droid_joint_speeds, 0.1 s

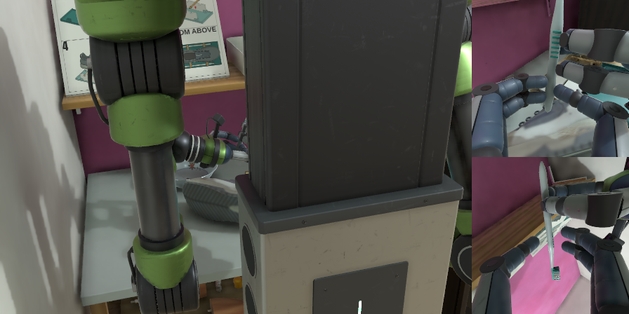R joints -32 -29 130 -75 -32 2, 458 -28 1005, 74 62 24, -67 70 25, 30, tips 0 -24 145, 12 23 146, -12 23 146. L joints -4 -8 125 70 -97 27, 475 -5 962, 63 -73 -27, -78 -59 -23, 7, tips 0 12 129, 12 -12 129, -12 -12 130. Torso joints 547. Base. Camera -625 241 1458, 89 -19 -42, -23 -97 -5

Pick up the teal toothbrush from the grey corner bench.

[-0.01, 0.05, -0.02, 0.04, -0.02, -0.05, 0.76, 0.000, 0.000, 0.000, 0.000, 0.000, 0.000, 0.000, 0.000, 0.000, 0.00, 0.00, 0.00, 0.00, 0.00, 0.00, 1.00, 0.000, 0.000, 0.000, 0.000, 0.000, 0.000, 0.000, 0.000, 0.000, 0.000, 0.000, 0.000, 0.00]
